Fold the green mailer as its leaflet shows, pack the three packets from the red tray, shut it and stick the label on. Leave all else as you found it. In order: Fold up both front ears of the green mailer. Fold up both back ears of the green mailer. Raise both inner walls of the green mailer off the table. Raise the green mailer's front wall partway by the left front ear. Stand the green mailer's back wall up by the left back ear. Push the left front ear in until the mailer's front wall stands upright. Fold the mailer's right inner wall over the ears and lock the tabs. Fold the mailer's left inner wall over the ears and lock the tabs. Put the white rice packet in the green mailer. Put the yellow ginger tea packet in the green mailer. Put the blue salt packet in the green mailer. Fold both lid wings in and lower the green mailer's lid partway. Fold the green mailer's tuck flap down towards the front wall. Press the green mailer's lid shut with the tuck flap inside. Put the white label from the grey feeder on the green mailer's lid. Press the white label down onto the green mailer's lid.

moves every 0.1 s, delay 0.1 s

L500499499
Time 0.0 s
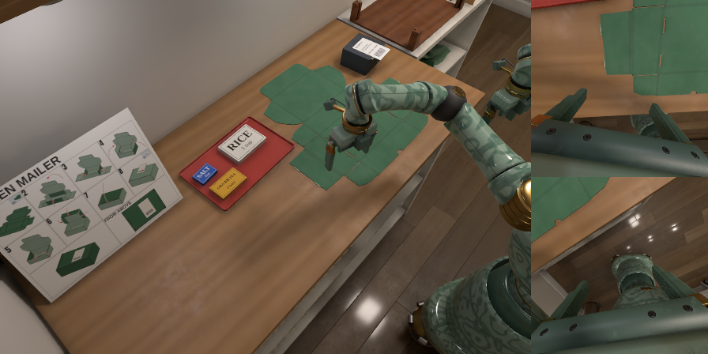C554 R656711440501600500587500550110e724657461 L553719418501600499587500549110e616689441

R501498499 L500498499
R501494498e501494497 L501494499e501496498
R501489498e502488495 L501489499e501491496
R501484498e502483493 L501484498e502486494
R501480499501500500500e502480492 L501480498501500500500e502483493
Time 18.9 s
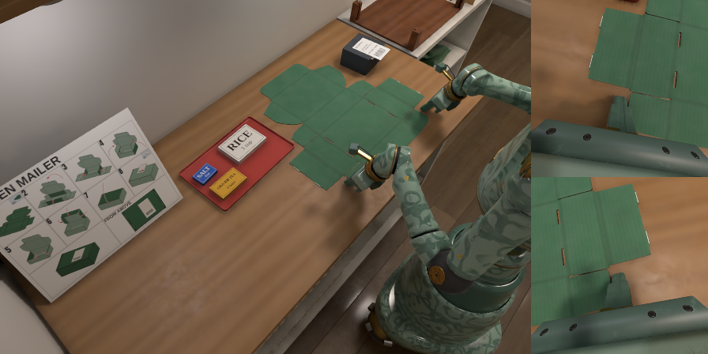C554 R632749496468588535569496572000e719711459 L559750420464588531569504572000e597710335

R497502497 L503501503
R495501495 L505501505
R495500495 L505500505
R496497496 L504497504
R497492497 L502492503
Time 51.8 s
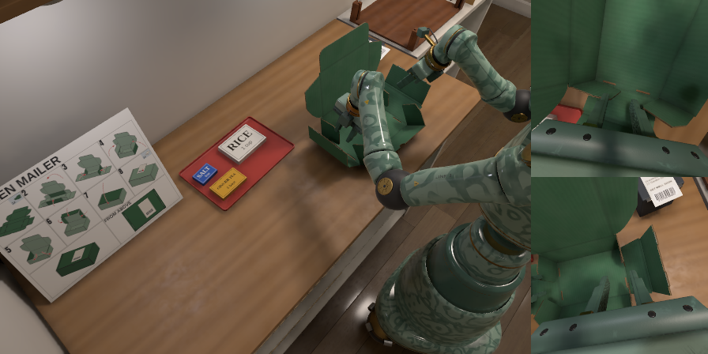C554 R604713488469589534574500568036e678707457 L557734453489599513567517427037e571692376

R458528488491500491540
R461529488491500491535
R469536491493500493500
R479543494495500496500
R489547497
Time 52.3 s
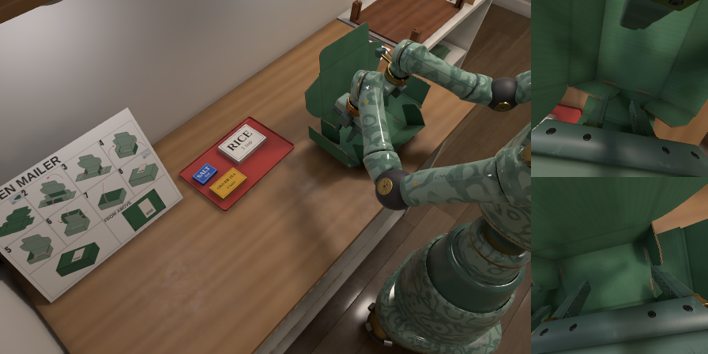C554 R585731483485597520574498567106e662697458 L557734453489599513567517427037e571692376

R496547499e505501508
R500533500500500501500
R501517501 L500505500498500499500
R499509500 L501504499493500494500
R499506500 L502502497488500489508
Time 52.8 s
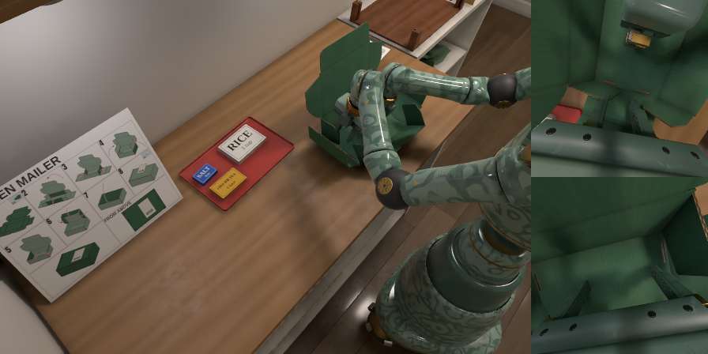C554 R583749482485597519574498567106e662696461 L558734453490599511567515427037e571692376

R499504501 L502501497486500487500
R500506501 L502500497486500487514
R500506501 L502500497488500489500
R501507501 L502501497489499490511
L503500496490499491500
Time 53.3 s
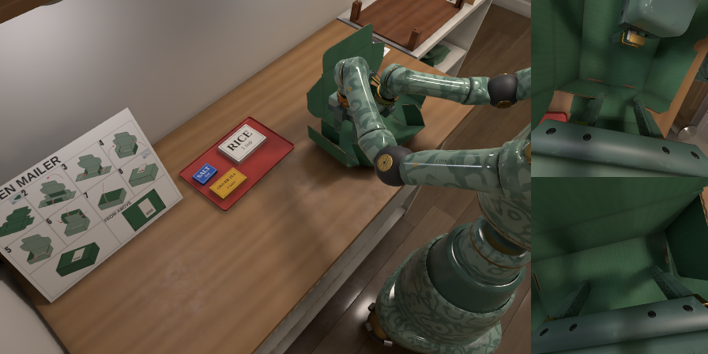C554 R583749482484597519574499567106e663696461 L559732451510599489566485427061e571685387

L502502496491500493512
L503501497493500494500
L503502497495499495513
L503501496497500497500
L502503495498500498513e495498496
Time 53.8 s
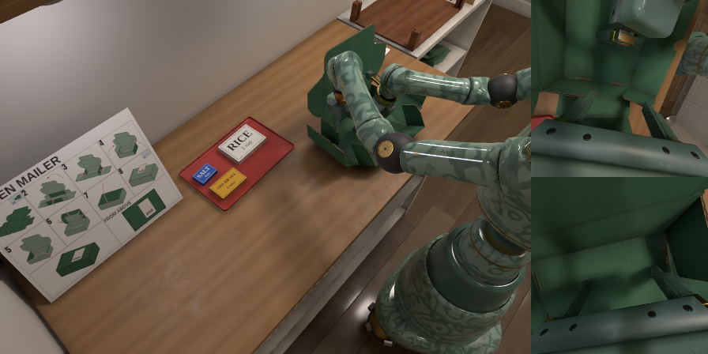C554 R583749482483597519574500567106e662696461 L561730449520595478564470430084e571680393

L503503496499500500500e494500493
L502505496501500501510e497506490
L503506497503499503500
L502508497504499504506
L501507498505500504500
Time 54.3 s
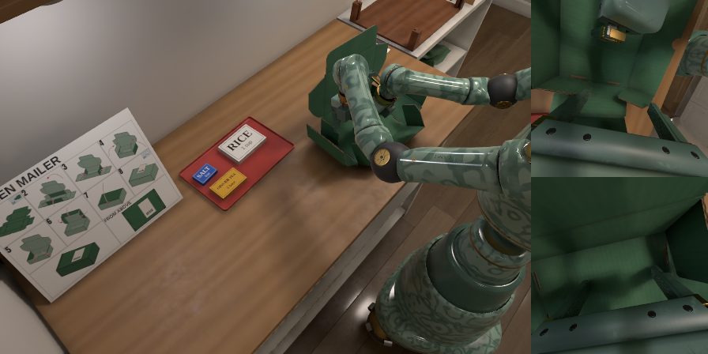C554 R583749482484597519574500567106e663697461 L563730447516597482566476429107e568682387

L500508500505500504500
L500506500503500502500
hold
hold
L498505503
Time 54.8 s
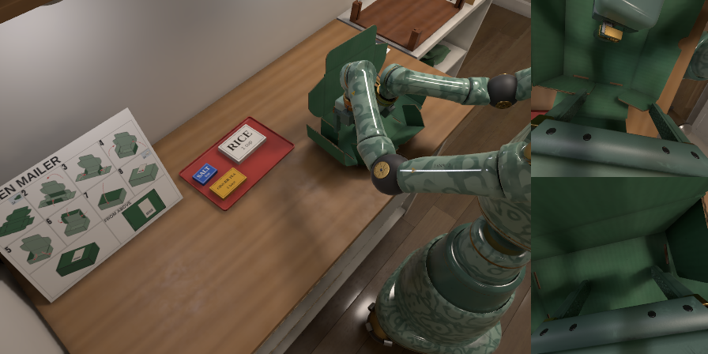C554 R583749482484597519574500567106e663697461 L563731446510599489567485427109e568686382

L496505504498500498491
R501507500 L495505505497500498500
L494505506497500498484
L495506505497500498500
L496506504498500498492
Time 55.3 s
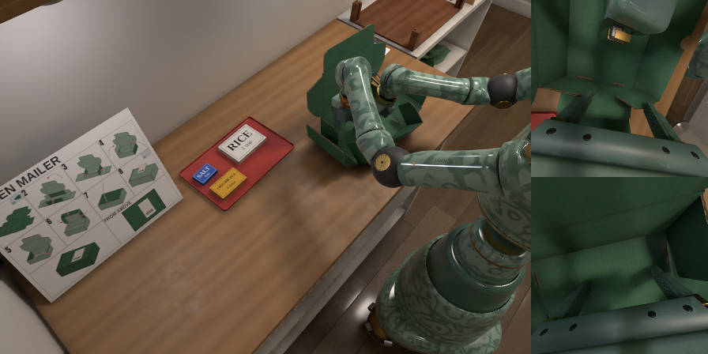C554 R583749482484597519574500567106e662696461 L562731448512598486566481427089e569684386

L494507505
L494507506499500499492
L494508506
L495508505501501500493
L494509505502501502500
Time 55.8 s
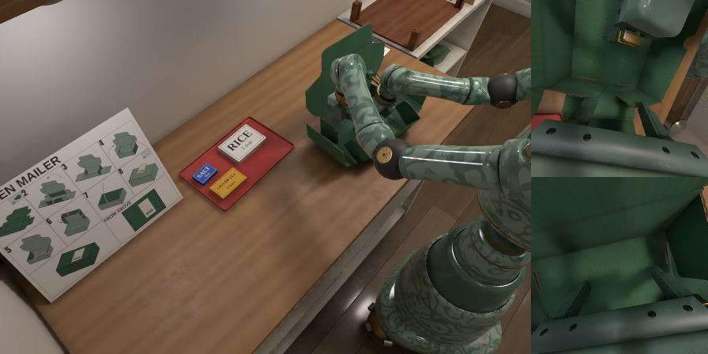C554 R583749482483597519574500567106e662696461 L560732451513598485566480427062e570681390

L494509505503501503494
L494510505505501505500
L495510505508501506494
L495512505510501508500
L496511504512501510495
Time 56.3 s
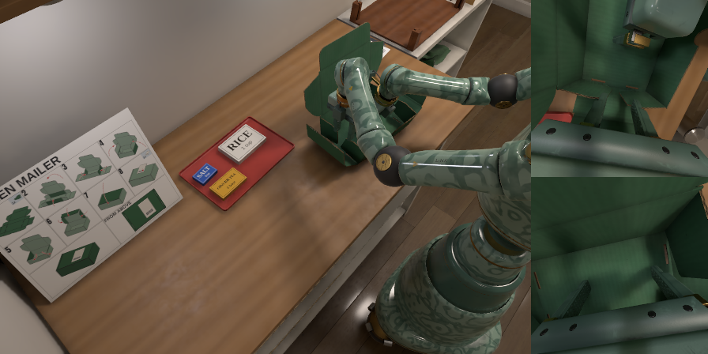C554 R583749482483597519574500567106e662696461 L557733453504600496566494425042e570684387

L497512503508501507500
hold
hold
R501489500
R501470500
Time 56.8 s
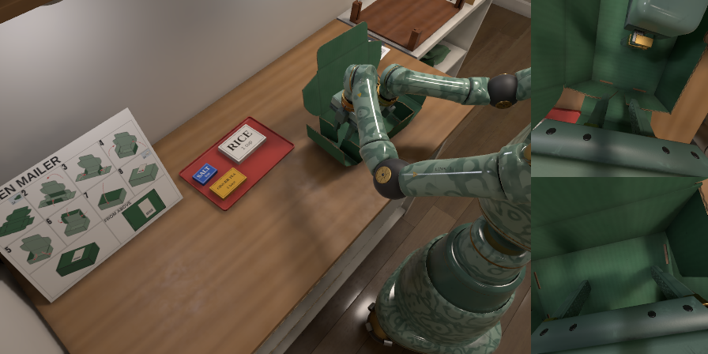C554 R583749482484597519574499567106e662696461 L557733454495600506565508424035e570688381

R500457501500499499497
R502457501501500500481
R510459504503501502500e503504496
R519464507505502504474e512510496
R527470510507503506500
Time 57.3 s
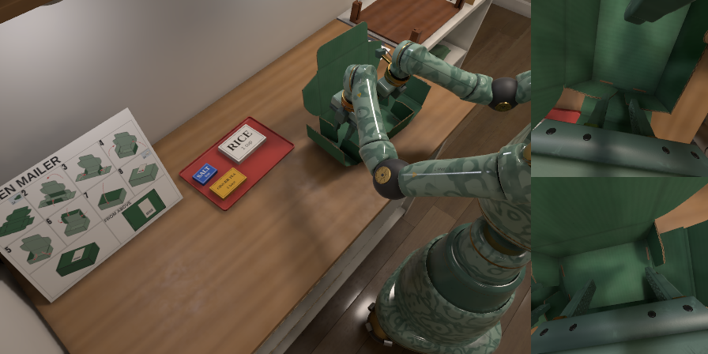C554 R586727483481596522574499567073e662697458 L557733454495600506565508424035e570688381

R532474512508503507474
R534476512508503507500
R531478511507503506500
R520486508505503503500
hold
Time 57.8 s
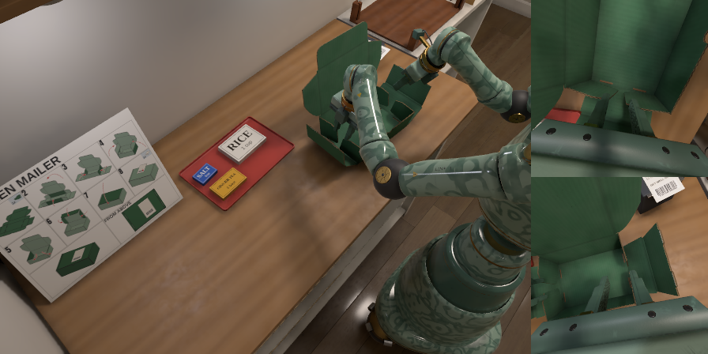C554 R604713488470589536578501563036e676706455 L557733454495600506565508424035e570688380

R500500502501500500500
hold
hold
hold
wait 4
R511502517498505503500e512503509 L500511499496500496500
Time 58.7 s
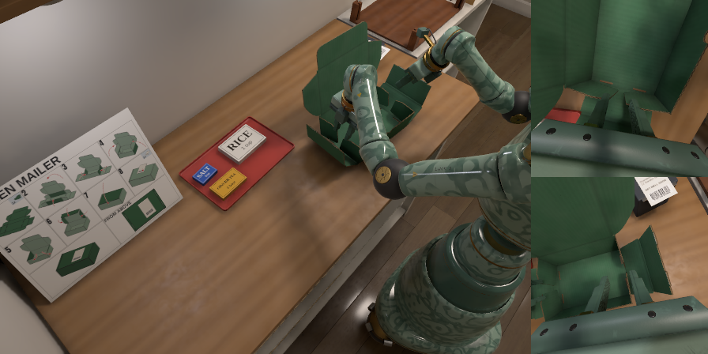C554 R604713488470588537578500563036e677707455 L557733454495600506565508424035e570688380

R524502532496509507500e524505515 L501513498492500493493
R530502538495510508500e528505514 L501515499491499492500
R530502538495510508503e528504513 L501513500492499493494
R529504537495511508500e528503512 L500513499494500496500
R526506535495512509500 L499509499498500498500
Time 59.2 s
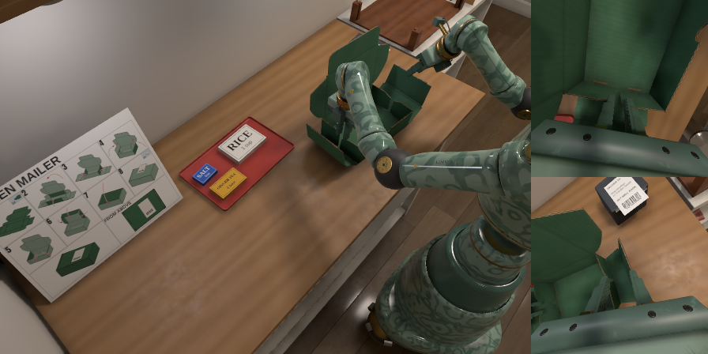C554 R616714503466587535585513551039e688709461 L557735454504600495565493424016e570685386

R516514528495512509500
R506523519495511508500 L499509500
R498528507497507505500
R493529498499503502500
R489524492500502502500
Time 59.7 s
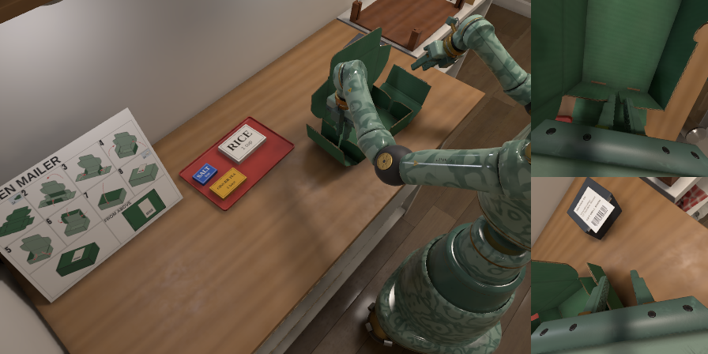C554 R623722515460585535590530532039e699710463 L557735453506600493565491424016e571684387

R486516489499504503504
R483504486497507506500
R480496484495511508514
R482498486493515510500
R485503489490519512514
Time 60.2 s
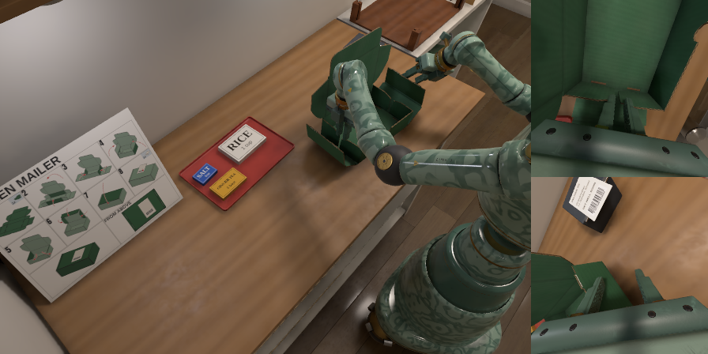C554 R616728508456582536590539520056e697712456 L557735453506600493565491424016e571684387

R487506490489520513500
R485506489491517512515e493502481
R481505486496509508500
R478503483501499502506
R476502481505491497500
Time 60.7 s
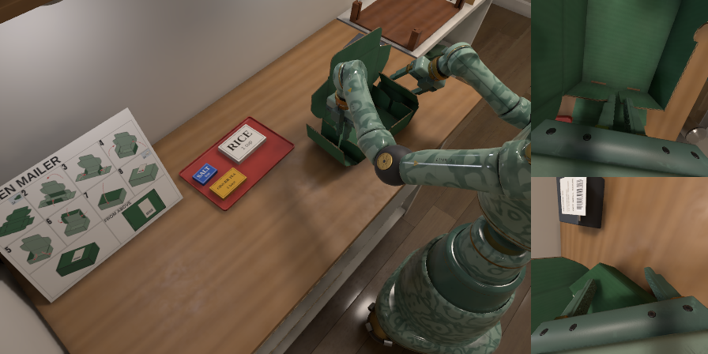C554 R608730501450578538580558486085e691713445 L557735453506600493565491424016e571684387

R476501482508486493482
R481503487510483489500
R487507493510481487474
R492511499510480486500e497496522
R494514503510481485491e497495523
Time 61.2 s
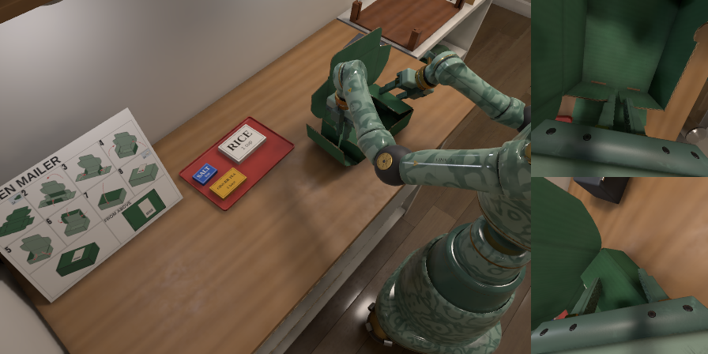C554 R598731493452580537588546516063e687712448 L557735453506600493565491424016e571684387

R496516505510482483500e495493520
R498517506510482482487
R500517507510481484500
R501516508510481486485
R498513509507486490500
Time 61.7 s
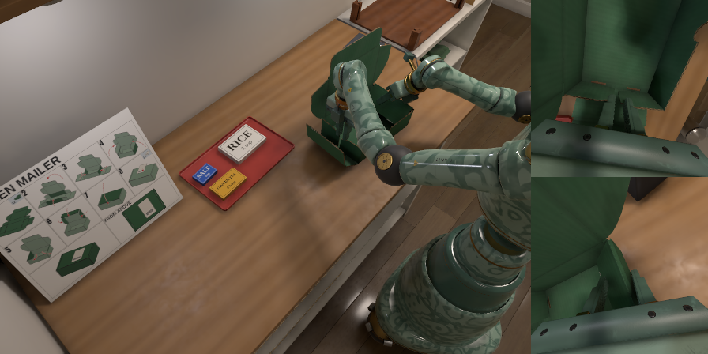C554 R596739495463585538584512553042e684708459 L557735453506600494565491424016e571684387

R495510509503492495497
R498510508501496498500
R502512507501499499483
R503509505
R497498498499500500500 L499501501
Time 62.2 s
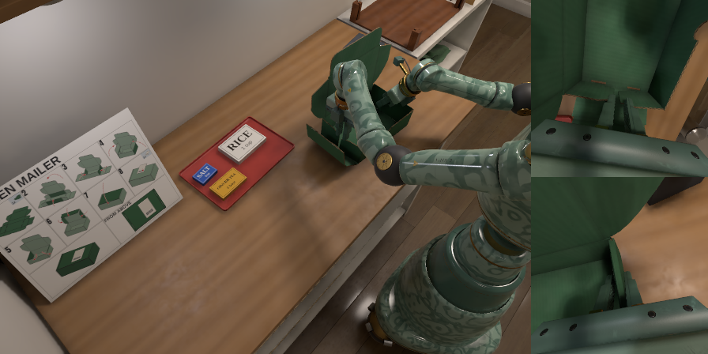C554 R596744499466586539575500566013e685707464 L557735453506600494565491424017e571684387

hold
L500502501
R500499499500500501497 L501502500500500500497
R500499499500500501497
R500500499500500500497
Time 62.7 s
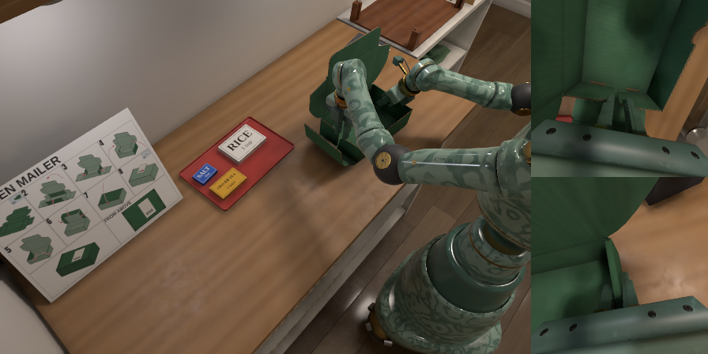C554 R596744498466586538575500566010e684707463 L557735454506600493565491424017e570684387

hold
hold
hold
R499499500
hold
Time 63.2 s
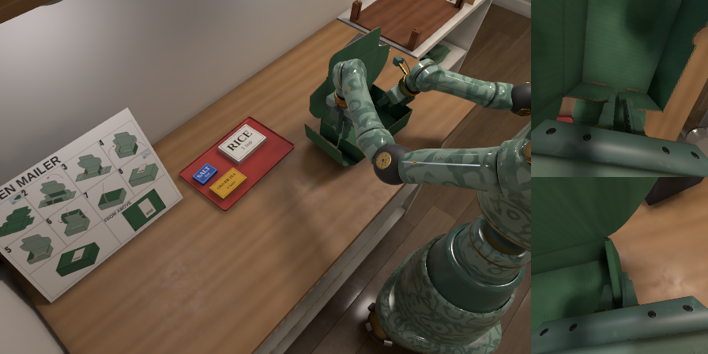C554 R596744498466586539575500566009e684707463 L557735454506600493565491424016e570684387

R500501499
R500505499
R500507499
R500509500
R500511500
